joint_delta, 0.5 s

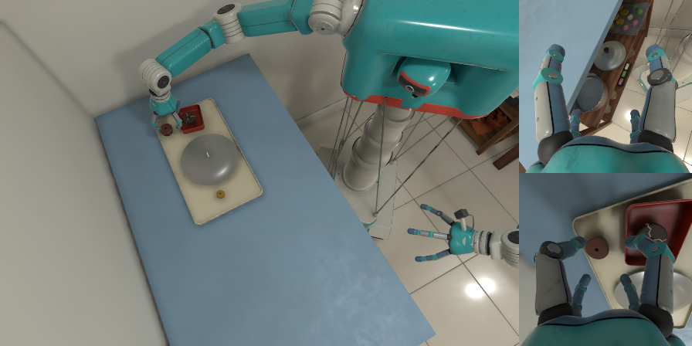R joints -17 65 28 78 60 -87 -96, 241 -755 74, 6 -14 -99, 35 93 -11, 73, tips 0 -43 123, 43 0 123, 0 43 123, -44 0 123. L joints 37 36 -41 87 -82 68 -136, 438 94 67, -14 -78 -61, -95 -7 31, 126, tips 0 73 123, 73 0 123, 0 -73 123, -73 0 123. Torso joints 476. Base. Camera 749 -242 965, -39 -16 -91, -25 97 -6

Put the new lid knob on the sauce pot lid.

R538511477454497504488501t500500500i500500500m500500500r500500500
